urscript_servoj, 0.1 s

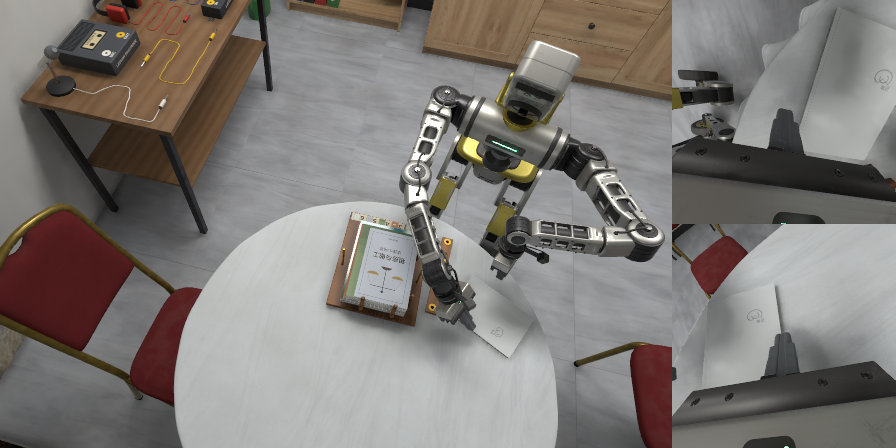R joints 85 -4 -89 36 -59 57 -51, 596 132 45, 8 70 -71, 98 -17 -5, 0. L joints 104 39 -104 115 -89 88 155, 402 157 42, 9 16 -98, 98 -18 6, 0. Torso joints 231. Base. Camera 1167 -30 1269, -47 -22 -86, -49 87 4
servoj([1.4831, -0.0648, -1.5448, 0.6301, -1.0295, 0.9885, -0.8846]) # right
rq_move(255) # right
servoj([1.8207, 0.6727, -1.8161, 2.0047, -1.5545, 1.5422, 2.7080]) # left
rq_move(255) # left
set_torso([0.231])
set_base([0.000, 0.000, 0.0000])

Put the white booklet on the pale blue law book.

servoj([1.4710, -0.0837, -1.5412, 0.5867, -1.0277, 0.9900, -0.9059]) # right
servoj([1.8043, 0.6572, -1.8232, 1.9652, -1.5643, 1.5364, 2.6761]) # left
set_base([0.000, 0.000, -0.0003])
